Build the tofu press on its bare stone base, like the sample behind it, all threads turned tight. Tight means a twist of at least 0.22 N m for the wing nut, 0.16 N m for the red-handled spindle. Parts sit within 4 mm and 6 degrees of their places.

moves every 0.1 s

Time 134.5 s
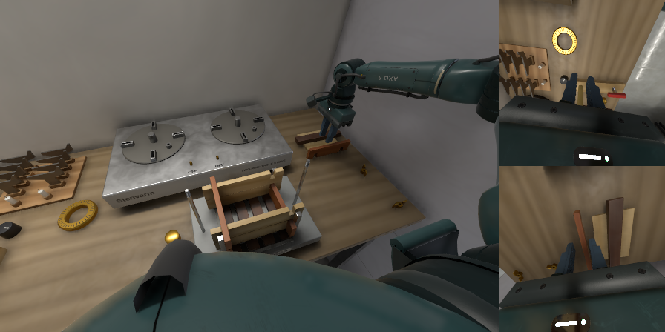C548 R565610381500600500470500595027e599534317 L373574299500600499522499403018e368526225 E482548

R500506500 L477500496500491500500
L488500498
L496499500500499501500
hold
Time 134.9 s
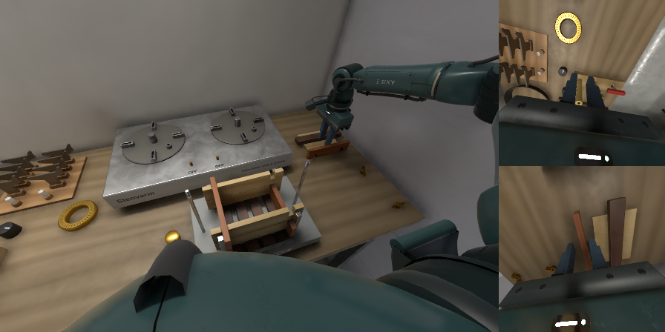C548 R565612381500600500470500595027e599534317 L366575298500600499530499405018e368527224 E482548

hold
hold
R500506500
R500513500
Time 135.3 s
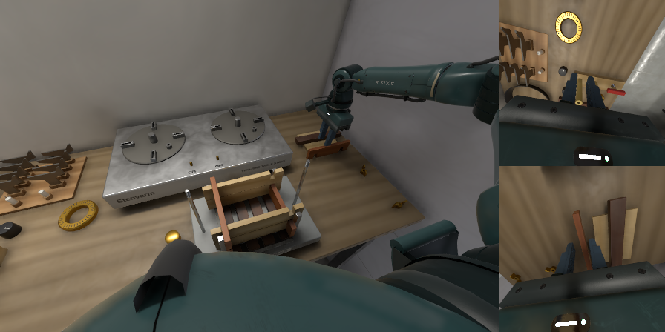C548 R565613381500600500470500595027e599534317 L366574298500600499530499405018e368527224 E482548

R500522500
R500528500
R500525500
R500517500
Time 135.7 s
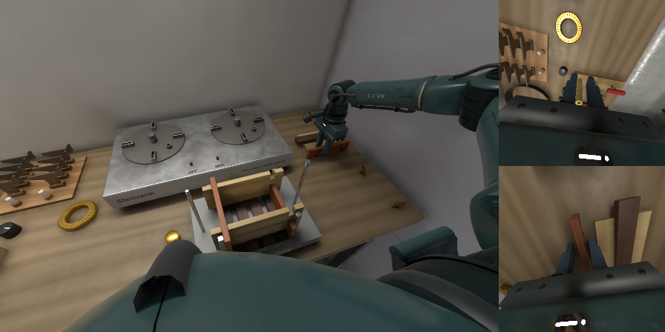C548 R565623381500600500470500595027e597539319 L366574298500600499530499405018e368527224 E482548

R499508500
hold
hold
R500499500500500500473
hold
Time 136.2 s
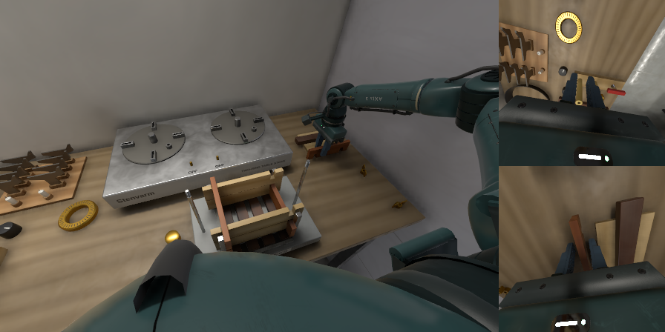C548 R565625381500600500470500595026e596539319 L366574298500600499530499405018e368527224 E482548

hold
hold
hold
hold
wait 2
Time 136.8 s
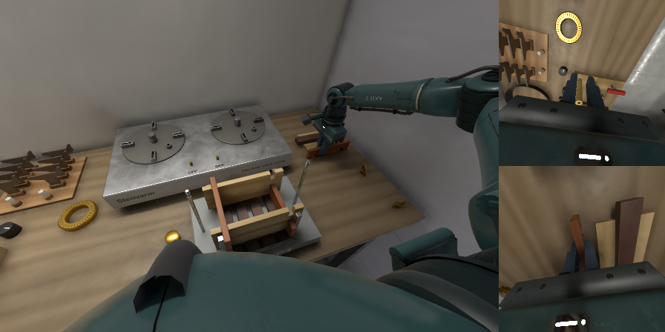C548 R565624381500600500470500595011e596539319 L366574298500600499530499405018e368527224 E482548

R500494500
R500486500500499500500
R498474499500496500500
R494465496500492500500
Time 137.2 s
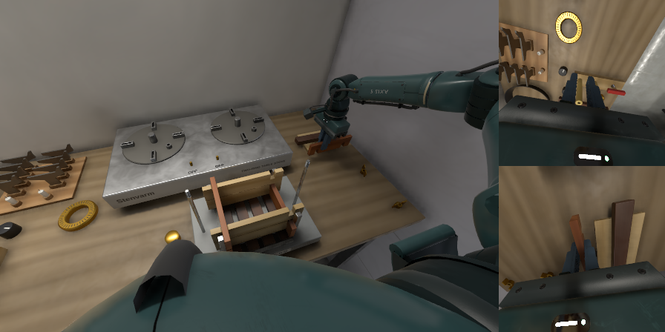C548 R564617381499600500466500594011e598537318 L366574298500600499530499405018e368527224 E482548

R487460492500486500500
R480461489500482500500
R472467485500481500500e500484498
R467473481500481500500
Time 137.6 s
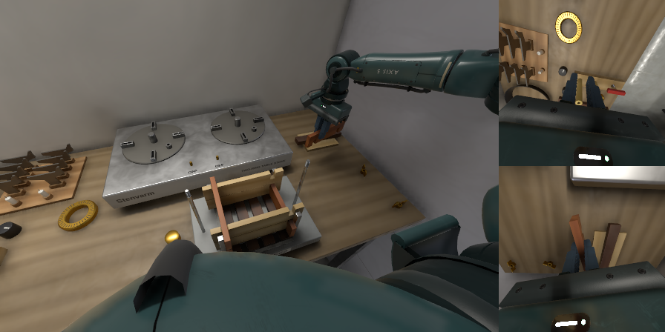C548 R555601375499600501443499582011e600530316 L366574298500600499530499405018e368527224 E482548

R464478479499480500500
R463481479499480500500
R463482477500481500500
R464482475500481500500
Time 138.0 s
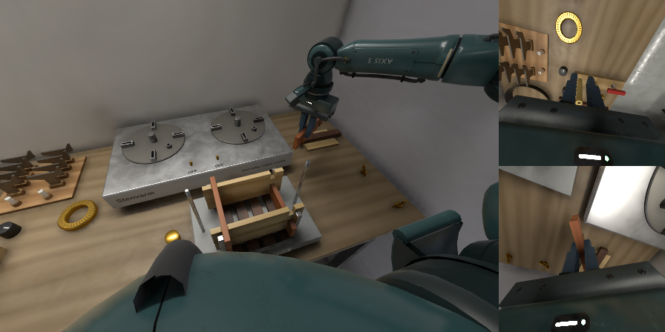C548 R539593365500600501422500563011e597526317 L366574298500600499530499405018e368527224 E482548

R466482472500481500500e492488503
R470482469500481500500
R475481465500481500500
R479481462499480500500
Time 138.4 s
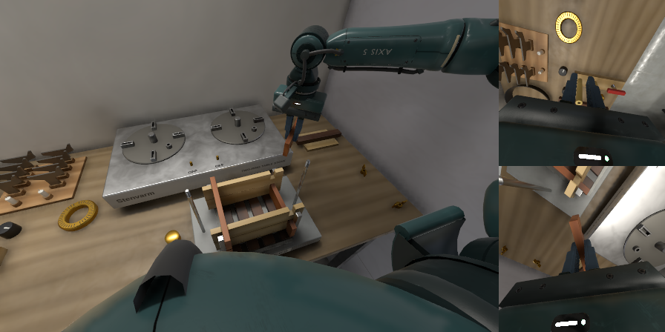C548 R527585352500600501407499538011e595522318 L366574298500600499530499405018e368527224 E482548

R484481460499480500500
R488482459499481500500
R493482457500481500500
R496483456500481500500e505491493
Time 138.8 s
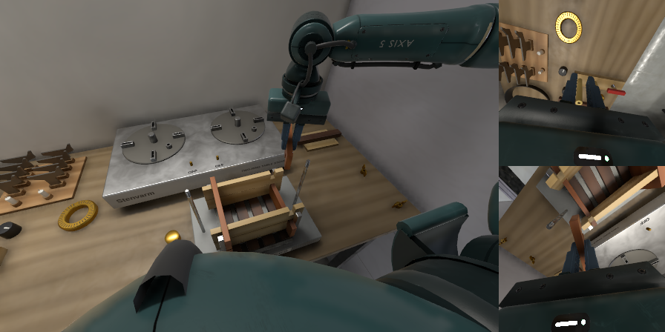C548 R523577334500600501400500509011e596519316 L366574298500600499530499405018e368527224 E482548

R497485456499481500500e505490493
R497488456499481500500e503492495
R497500459499481500500e501498499
R498514464499482500500e499502502
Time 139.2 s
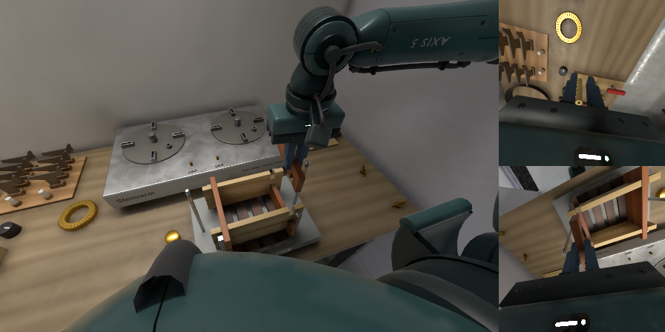C548 R522575316500600501402500481011e597516314 L366574298500600499530499405018e368527224 E482548

R499528475499486500500e497508505
R499535487500491500500e496512507
R499530495500495500500
R500519499
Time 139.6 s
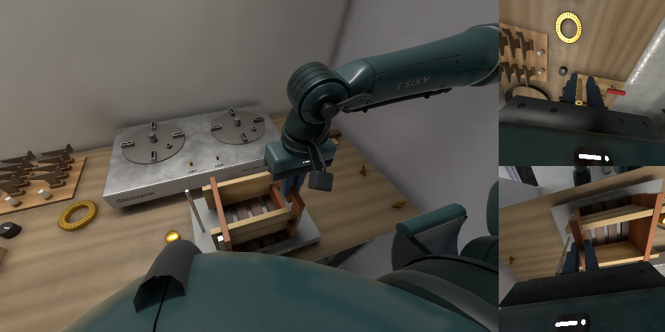C548 R521587310500600500405500469011e596520317 L366574298500600499530499405018e368527224 E482548

R500509500 L500500500
R500504500
hold
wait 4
R501500501
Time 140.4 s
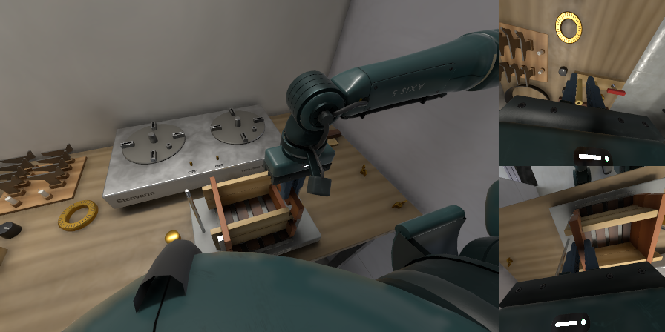C548 R521589310500600500405500469011e596521317 L366574298500600499530499405018e368527224 E482548

R502502502
R501506501
R500510500
R500513500
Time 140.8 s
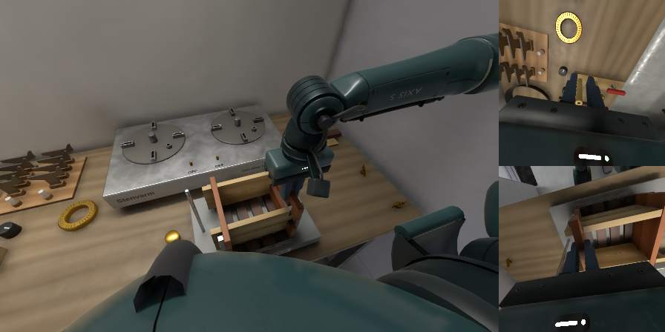C548 R522592311500600500405500470011e596523317 L366574298500600499530499405018e368527224 E482548

R500516500
R500517500500501501500
R500516500
R501514499
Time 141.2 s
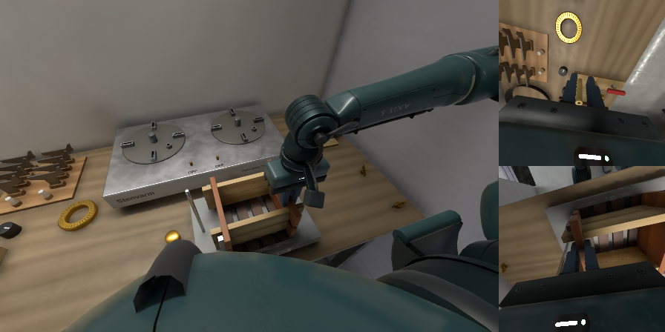C548 R522599311499600500405499470011e596526318 L366574298500600499530499405018e368527224 E482548

R500511500
R500507500
hold
hold
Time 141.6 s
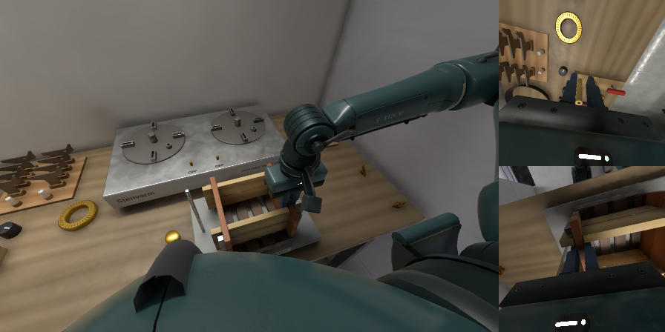C548 R522601311499600500405499470011e595528319 L366574299500600499530499405018e368527224 E482548

R500502500500500500510
R500502500500500500507
hold
hold
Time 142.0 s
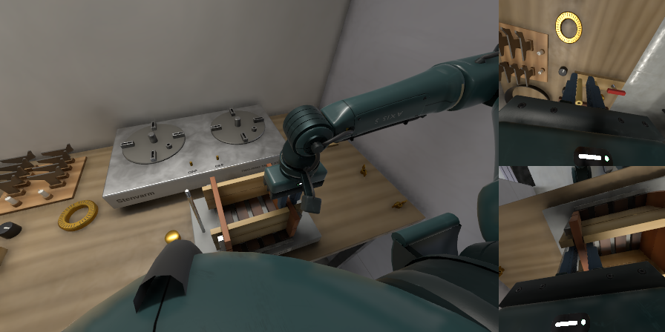C548 R522602311500600500404499470018e595528319 L366574298500600499530499405018e368527224 E482548

R500498500
R500493500e499493499
R500485500
R500472500
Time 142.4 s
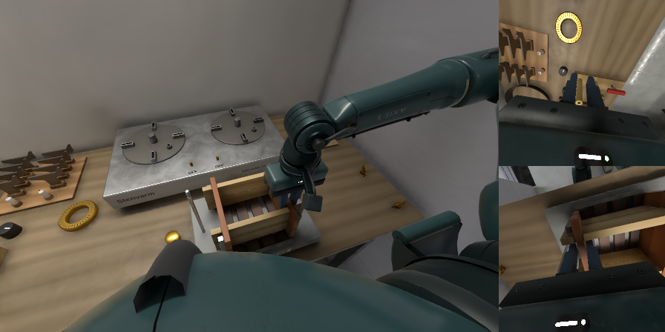C548 R522599311499600500405499470018e595526319 L366575299500600499530499405018e368527224 E482548

R500461500500500500527
R500451500
R501447502500501500500e506477488
R504449509501506500500
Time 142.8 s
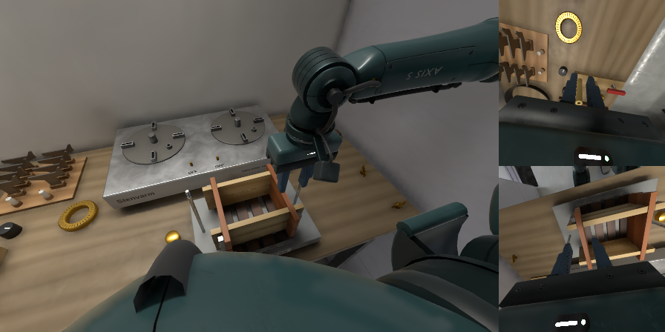C548 R522579311499600500404499471042e598518314 L366575298500600499530499405018e368527224 E482548

R508457517502513500500
R514473529502517500500
R519490538503518500500
R521504542503519500500
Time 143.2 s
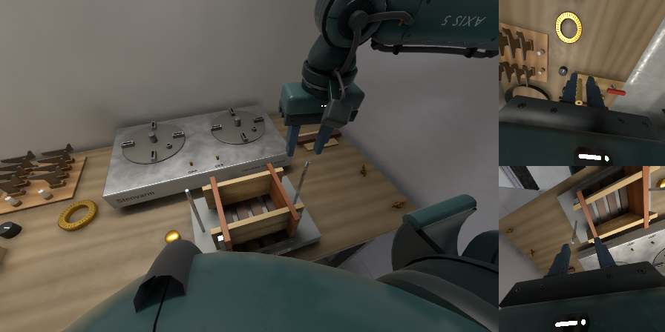C548 R528567322499600504400500492045e603516310 L366574299500600499530499405018e368527224 E482548

R522510544503520500500
R522513544503519499500e508508496
R522514543504519499500e504506498
R521514543504519499500e502505500
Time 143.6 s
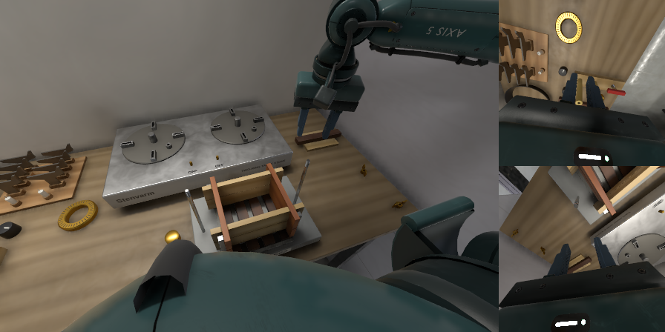C548 R537571341501600508402500521045e606520308 L366574298500600499530499405018e368527224 E482548

R522514543504519499500
R522514543504519499500
R522514543503519498500
R521513543503519498500
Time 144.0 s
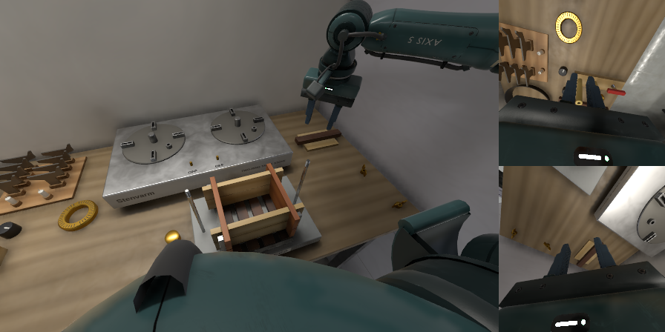C548 R546577359506599511412500548045e605522310 L366574298500600499530499405018e368527224 E482548

R521513543503519498500
R522513542504519498500
R522513542504519498500
R521514542503519498500e481502515
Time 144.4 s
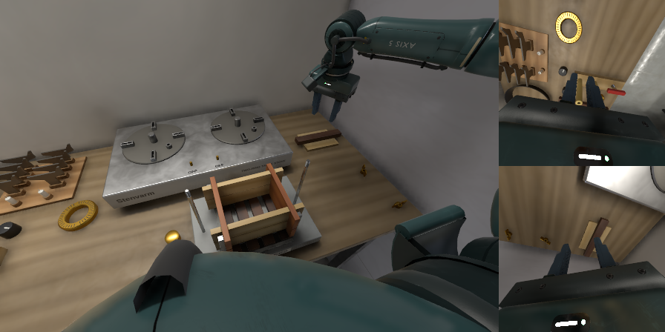C548 R555583377512599513429499570045e600524315 L366574298500600499530499405018e368527224 E482548

R521515543502519497500e476502517
R521517541502519497500e473505518
R519521538503519497500
R516529533503519497500
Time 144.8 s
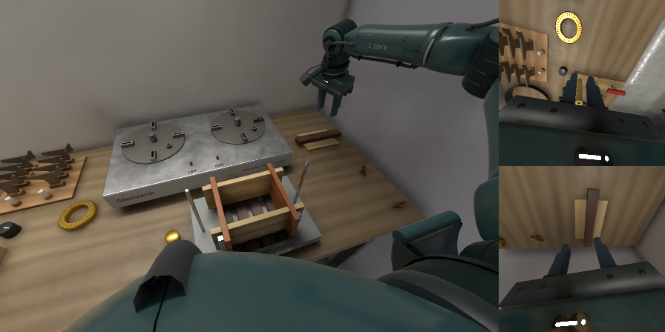C548 R564590394519598510452500588045e589526322 L366574298500600499530499405018e368527224 E482548

R513536527502518497500
R508541517501514498500
R503540509501509499500
R501531504501504499500
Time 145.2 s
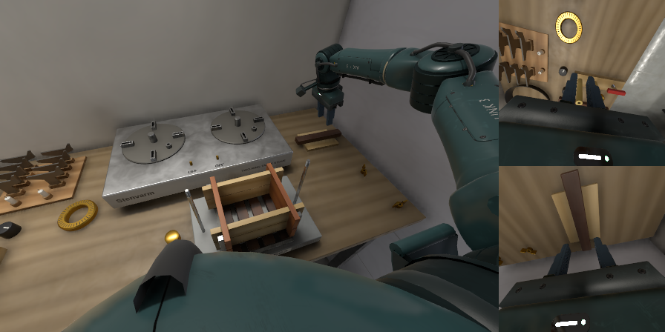C548 R569607402524597507471500596045e578536328 L366574298500600499530499405018e368527224 E482548

R500520501
R499510500
R499504500
hold
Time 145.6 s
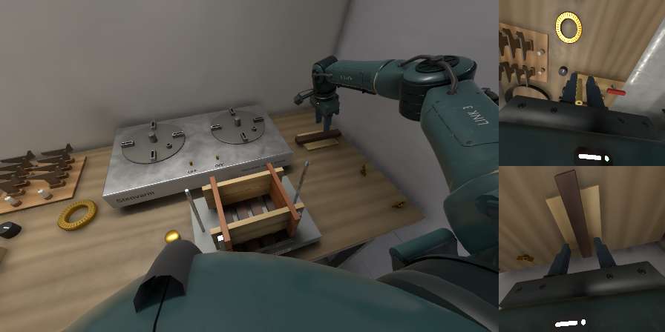C548 R569612402524597507472500596045e576539329 L366574298500600499530499405018e368527224 E482548

hold
hold
R500506500
R500513500500501500500
R500523500
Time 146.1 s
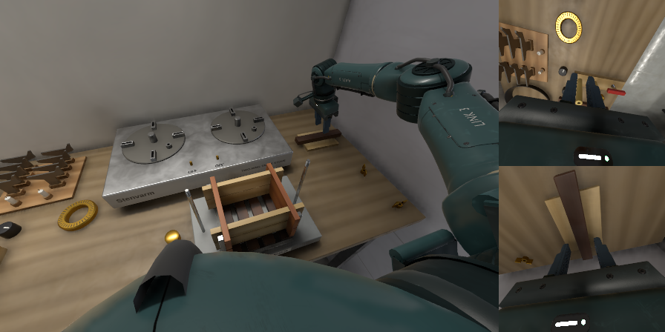C548 R568615402524597507473500596045e576541329 L366574298500600499530499405018e368527224 E482548

R500528500
R500525499
R500517500
R500508500
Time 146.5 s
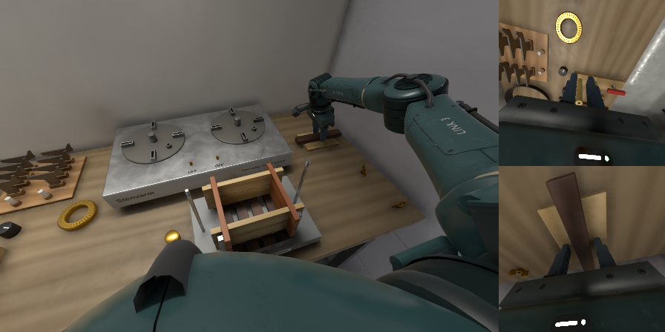C548 R569625402524597507473500596045e573547329 L366574298500600499530499405018e368527224 E482548

hold
R500500500
R500500500500500500460
R500500500500500500460
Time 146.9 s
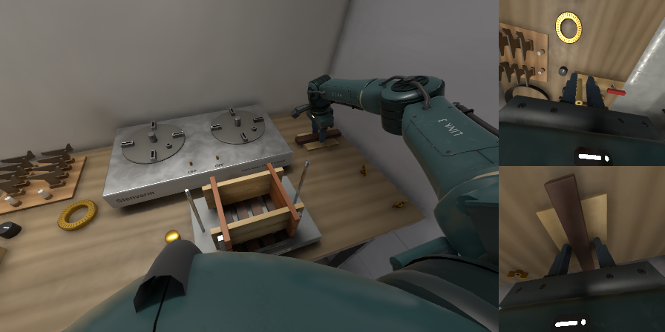C548 R568626402524597507473500596040e572547329 L366574298500600499530499405018e368527224 E482548

R500500500500500500460
hold
hold
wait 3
R500494500
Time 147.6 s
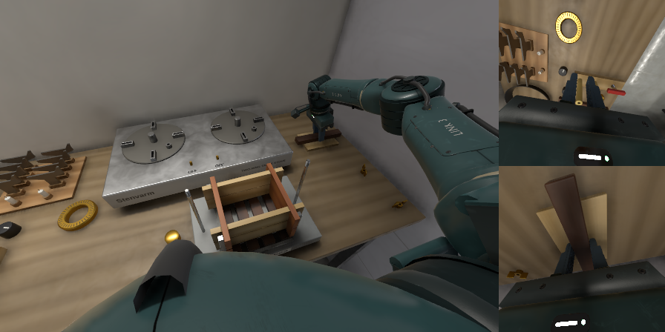C548 R568626402524597507473500596029e572547329 L366574298500600499530499405018e368527224 E482548

R500486500
R501472500
R499461500
R497452496
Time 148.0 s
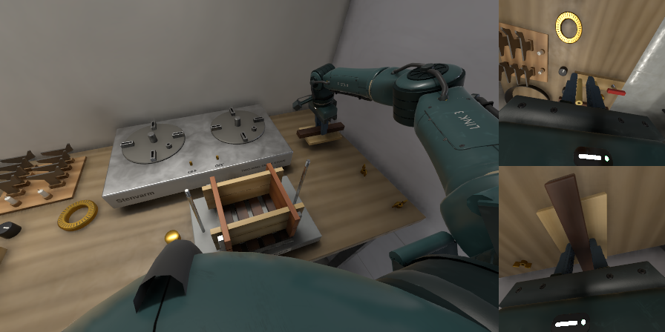C548 R568615402524597507473499596029e576541329 L366574298500600499530499405018e368527224 E482548

R493449491
R487451482
R480458474e519470489
R474467466
